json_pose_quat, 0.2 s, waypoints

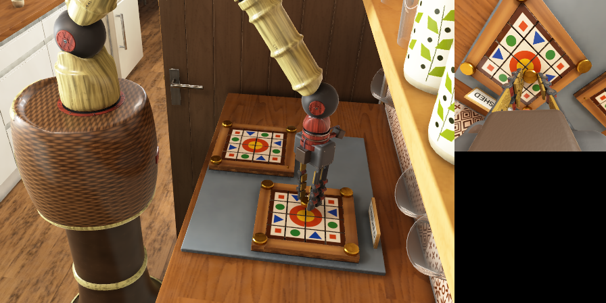R 618 -230 81, 0 -1 -100, -59 81 -1, 34. Base. Camera 385 -1160 843, 2 83 -55, 100 -2 0
{"arm": {"position": [0.618, -0.230, 0.081], "rotation": [0.001, -0.309, 0.951, -0.004], "gripper": 0.034}, "base": [0.000, 0.000, 0.000]}

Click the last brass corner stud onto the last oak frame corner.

{"arm": {"position": [0.600, -0.140, 0.081], "rotation": [0.000, -0.389, 0.921, 0.002], "gripper": 0.024}}
